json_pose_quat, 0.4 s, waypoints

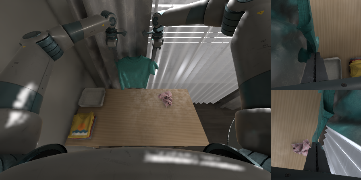R 740 -139 1217, 0 -1 -100, 100 0 0, 2. L 738 145 1217, 0 0 -100, -100 -1 0, 3. Base. Head 0 54. Camera 133 0 1658, 58 0 -82, 0 -100 0
{"right": {"position": [0.740, -0.139, 1.217], "rotation": [0.002, 0.706, 0.709, -0.001], "gripper": 0.002}, "left": {"position": [0.738, 0.145, 1.217], "rotation": [0.001, 0.711, -0.704, 0.000], "gripper": 0.003}, "base": [0.000, 0.000, 0.000], "head": [-0.002, 0.951]}

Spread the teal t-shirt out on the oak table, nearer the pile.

{"right": {"position": [0.740, -0.140, 1.217], "rotation": [-0.003, 0.705, 0.709, 0.004], "gripper": 0.000}, "left": {"position": [0.738, 0.146, 1.216], "rotation": [-0.003, 0.707, -0.707, 0.001], "gripper": 0.002}, "base": [0.000, 0.000, -0.001], "head": [-0.015, 0.952]}
